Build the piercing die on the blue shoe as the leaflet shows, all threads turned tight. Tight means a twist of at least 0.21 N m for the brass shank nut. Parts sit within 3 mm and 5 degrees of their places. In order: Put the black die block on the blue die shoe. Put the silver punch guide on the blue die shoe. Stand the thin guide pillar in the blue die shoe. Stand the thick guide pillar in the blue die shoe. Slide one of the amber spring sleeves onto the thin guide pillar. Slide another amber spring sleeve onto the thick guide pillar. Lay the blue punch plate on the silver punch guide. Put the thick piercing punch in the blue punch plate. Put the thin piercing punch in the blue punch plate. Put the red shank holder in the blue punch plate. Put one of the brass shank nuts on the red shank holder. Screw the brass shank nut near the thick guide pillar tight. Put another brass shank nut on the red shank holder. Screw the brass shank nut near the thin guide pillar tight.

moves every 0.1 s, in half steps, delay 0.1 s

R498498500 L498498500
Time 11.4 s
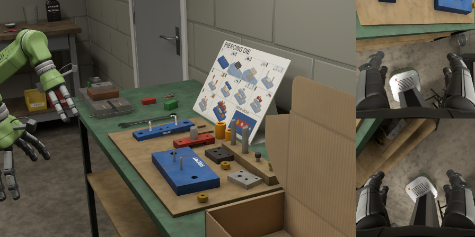C520 R405621499523596513477519404126t518426647i518574647m482574647r482426647e324593510 L411620600543587476518466408126t518574647i518426647m482426647r482574647e317601599

R501498506502506500500 L494498511500496500500
R508500514504514501500 L487496526500492500500
R516498525508526501500 L479494549500486500500
R524496539510538502500 L472492570500480500500
R529498545512546502500 L465492585502476500500
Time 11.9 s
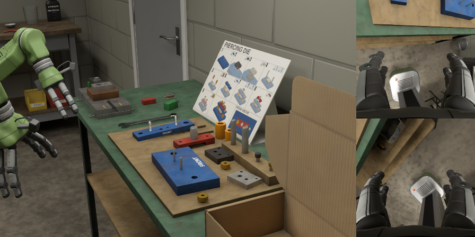C520 R408621504524596514463522410126t518426647i518574647m482574647r482426647e325594508 L408620608545587479526465410126t518574647i518426647m482426647r482574647e316601599

R532498548516552501500 L464492593502472500500
R534498550518554501500 L459492595500470502500
R536496553518552503500 L456490594500470502500
R534496552518552503500 L450490591502470500500
R534496550518554503500 L444492590502470500500
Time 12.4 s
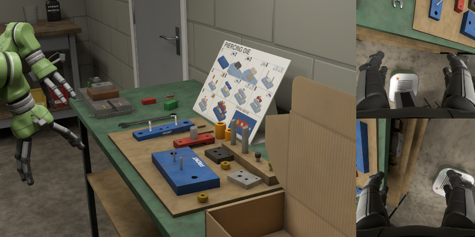C520 R418620518528595514425531441126t518426647i518574647m482574647r482426647e332598504 L397617634548587492549465420126t518574647i518426647m482426647r482574647e312601601

R534496550518552503500 L439494585502470500500
R534496550520552503500 L435492582502470500500
R534494550520552501500 L432492580502468502500
R534492550520552503500 L428494577500468502500
R534488550520552503500 L423494572500468500500
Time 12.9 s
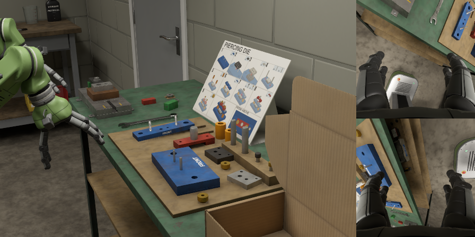C520 R428619532533593515407534490126t518426647i518574647m482574647r482426647e342600505 L379615657548587506570466437126t518574647i518426647m482426647r482574647e308601602

R536482549520552503500 L419494567502468500500
R536478549521552506500 L416496563502468502500
R536474549521552506500 L415496558502470502500
R536468549521550506500 L412496554502468502500
R539462547519550507500 L408496549500468502500
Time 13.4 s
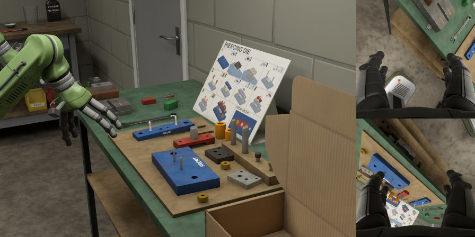C520 R438614546536592515413526542126t518426647i518574647m482574647r482426647e356599510 L357614675545587520585465460126t518574647i518426647m482426647r482574647e306601602

R539456547519550509500 L403496544500468502500
R538450549521552508500 L402496540502468502500
R539446547519550507500 L403498534502468500500
R537442545519548509500 L406498531502468500500
R530446538517540509500 L419498525502474502500
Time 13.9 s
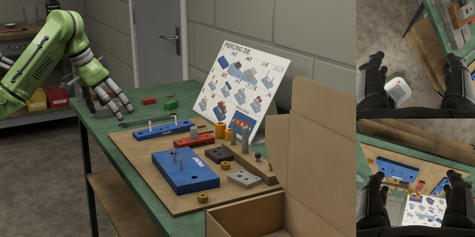C520 R449601560535593514442509581126t518426647i518574647m482574647r482426647e373592521 L330614686537587532593465487126t518574647i518426647m482426647r482574647e304600601

R524458528511530506500 L438498518500480502500
R516474515508520503500 L460498511500488500500
R505486505 L481498505502494500500
R500494500502502500500 L494498499
hold
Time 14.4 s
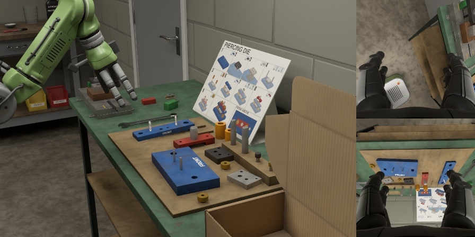C520 R454593566534593515460500592126t518426647i518574647m482574647r482426647e382585528 L318614691533587537594465499126t518574647i518426647m482426647r482574647e302600602

hold
hold
hold
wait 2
R497498495 L496498497
L497496495
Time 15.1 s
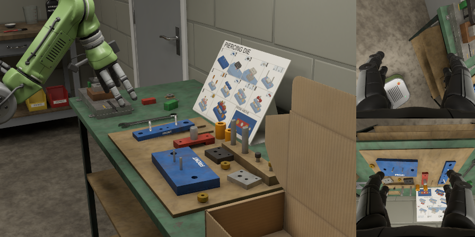C520 R454593566534593515460500592126t518426647i518574647m482574647r482426647e382585528 L319614690532587537594466499126t518574647i518426647m482426647r482574647e303600602

hold
R499498496 L498498498
hold
R498498498
B503499500
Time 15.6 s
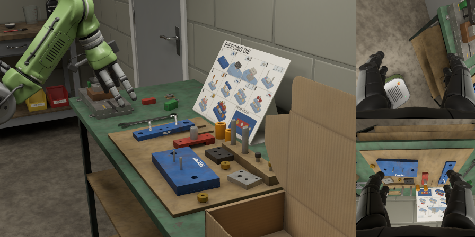C520 R454593566534593515460500592126t518426647i518574647m482574647r482426647e382585527 L318613690532587537594466499126t518574647i518426647m482426647r482574647e303600602

B510498500
B520496500
B529494500
B537492500
B544491500
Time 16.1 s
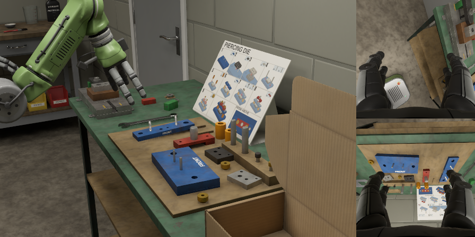C520 R463592568534593515460500592126t518426647i518574647m482574647r482426647e390585529 L327613692533587537594465499126t518574647i518426647m482426647r482574647e310600604

B549490500
B552489500
B553488500
B552489500
B549490500
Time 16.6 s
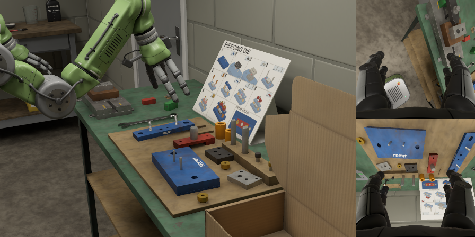C520 R492593574534593515460500592126t518426647i518574647m482574647r482426647e417585534 L356614698532587537594466499126t518574647i518426647m482426647r482574647e337600609

B544491500
B537492500
B529494500
B520496500
B511498500
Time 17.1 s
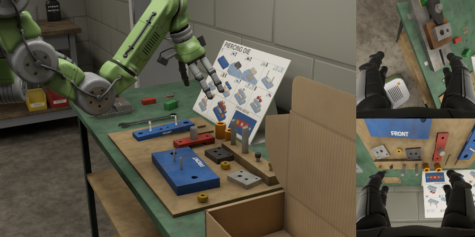C520 R513594578534593515460500592126t518426647i518574647m482574647r482426647e439585539 L377613702532587537594466499126t518574647i518426647m482426647r482574647e360600613

hold
hold
hold
hold
hold
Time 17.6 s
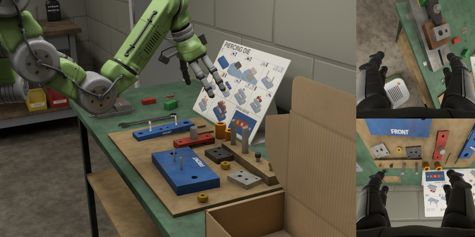C520 R513593578534593515460500592126t518426647i518574647m482574647r482426647e442585539 L377613702533587537594465499126t518574647i518426647m482426647r482574647e362600614

hold
hold
hold
hold
R502504498494498509500t500503500i500497500m500497500r500503500
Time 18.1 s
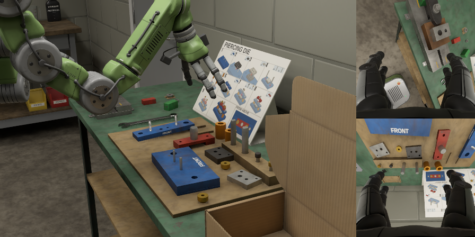C520 R514593578534593515460500592126t518426647i518574647m482574647r482426647e442585540 L379613702532587537594466499126t518574647i518426647m482426647r482574647e363600614

R510514500490496523500t500508500i500492500m500492500r500508500
R518520503486496532500t500512500i500488500m500488500r500512500
R520524503483494538500t500510500i500489500m500489500r500511500
R514532500484494534500t500508500i500489500m500489500r500511500
R507550497490496523500t500506500i500491500m500491500r500509500e525470508
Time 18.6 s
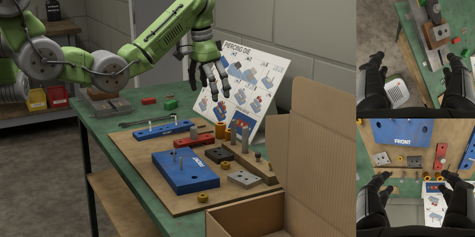C520 R517598579509600504456500590105t518439647i518560647m482560647r482440647e450572543 L379613702532587537594466499126t518574647i518426647m482426647r482574647e363600614

R500564498494498511500t500505500i500496500m500496500r500504500e508502501
R498568498497500504500t500505500i500497500m500497500r500503500e496522497
R496568497t500500501i500492500m500492500r500508500e491530494
R498566498t500497500i500500499m500500499r500500499e491534494 Le499502504
R498566498t500502500i500500499m500500499r500500499e491534494 Le500498502
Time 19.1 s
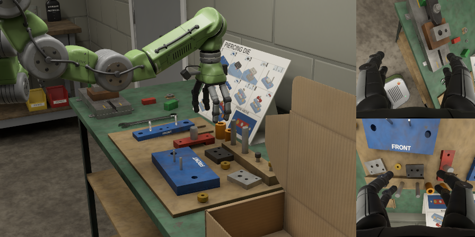C520 R518616579500600499455500589090t518445648i518551647m482551647r482449647e452572544 L378613702532587537594466499126t518574647i518426647m482426647r482574647e362601614

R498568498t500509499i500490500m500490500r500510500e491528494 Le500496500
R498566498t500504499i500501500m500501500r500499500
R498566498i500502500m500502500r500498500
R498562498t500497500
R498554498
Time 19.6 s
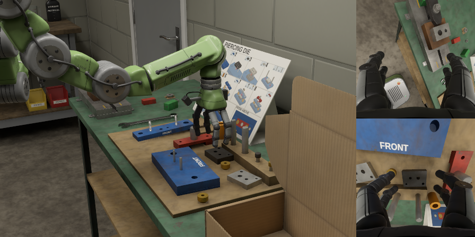C520 R518635579500600499455501589086t518449646i518551647m482551647r482449647e450579543 L378613702532587537594466499126t518574647i518426647m482426647r482574647e363600614

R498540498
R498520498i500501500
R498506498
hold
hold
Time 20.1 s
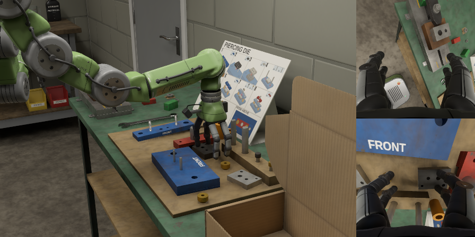C520 R518642579500600500455500589089t518447647i518552646m482552646r482448646e450581542 L378613702532587537594466499126t518574647i518426647m482426647r482574647e363600614

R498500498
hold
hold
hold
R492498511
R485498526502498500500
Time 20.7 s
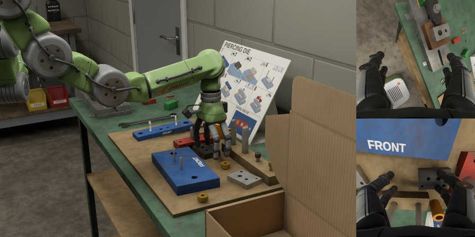C520 R518643579500600500455501589089t518447647i518552646m482552646r482448646e450581542 L378613702532587537594466499126t518574647i518426647m482426647r482574647e363600614

R481500537
R481504539
R488510524
R497512506
R501508494
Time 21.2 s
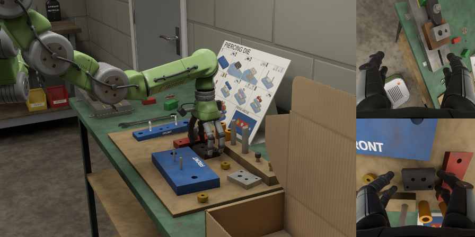C520 R514644587500600500454500589089t518447647i518552646m482552646r482448646e449581546 L378613702532587537594466499126t518574647i518426647m482426647r482574647e363600614

R504502487
R507500483
R507500483
R505500483
R504500487i500497501m500497501
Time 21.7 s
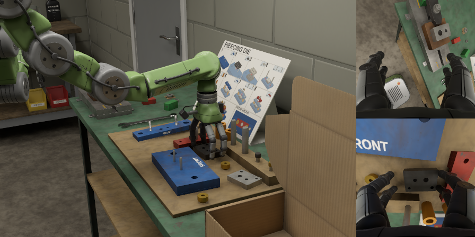C520 R516645585500600501454499589092t518447647i518555646m482555646r482448646e449581545 L378613702532587537594466499126t518574647i518426647m482426647r482574647e362600614

Ri500496501m500496501
hold
R498500498i500496500m500496501
Ri500496500
Rm500496500
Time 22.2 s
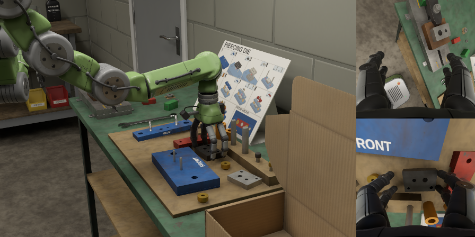C520 R516645584500600501454499589089t518447647i518553647m482553647r482448646e449581544 L378613702532587537594466499126t518574647i518426647m482426647r482574647e363600614

R498500498
hold
hold
R499504504500498500500t500503500m500499500r500503500
R498510510t500505500i500499500r500505500
R498510510i500501500m500501500r500506500
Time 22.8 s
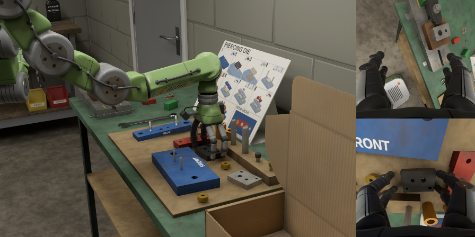C520 R516646585500600500454499589086t518449647i518551647m482551647r482449646e450581545 L378613702532587537594466499126t518574647i518426647m482426647r482574647e363600614

R499508508t500503500i500501500m500501500r500505500
R499506504t500502500r500505500
R498504500500498500500t500502500r500505500
Rt500502500r500501500
Rt500502500
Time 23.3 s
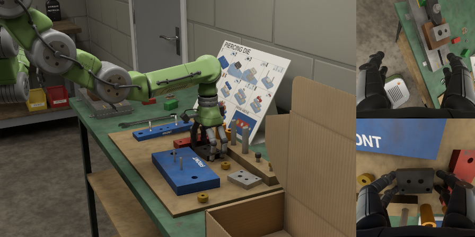C520 R516648586500600500453500588082t518453647i518551647m482552647r482455646e450580546 L378613702532587537594466499126t518574647i518426647m482426647r482574647e363600614

Rt500502500
Rt500502500
Ri500494500m500494500r500507500
R498496498t500508500i500484500m500483500r500517499
R498482498t500515498i500475498m500475498r500526496
R498464498500498500500t500514498i500478498m500478498r500524496
R497448495500486498500
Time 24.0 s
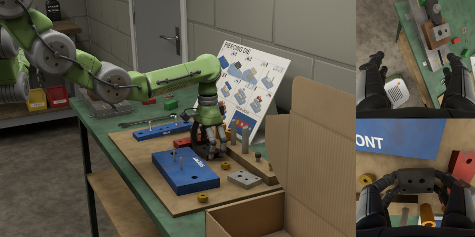C520 R516647586499600500453500588071t518458647i518545647m482545647r482459646e450581546 L378613702532587537594466499126t518574647i518426647m482426647r482574647e363600614

R492440488500468498500
R485452479500448500500
R484466473500434500500
R483478471500430500500
R484480473500428500500
